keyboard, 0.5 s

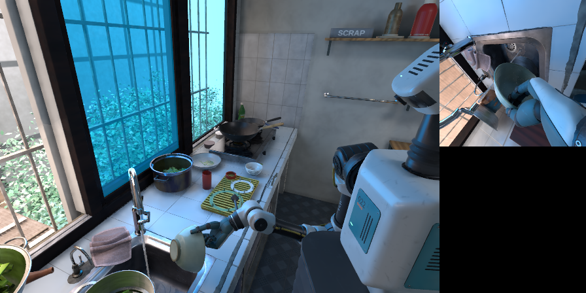R -83 614 627, -93 -21 -30, -22 97 1, 0, tips 16 41 123, 24 55 124, 6 55 124, -10 43 56, -22 42 51. Base. Camera 819, 1 41 91, 100 -2 0

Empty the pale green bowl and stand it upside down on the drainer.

-
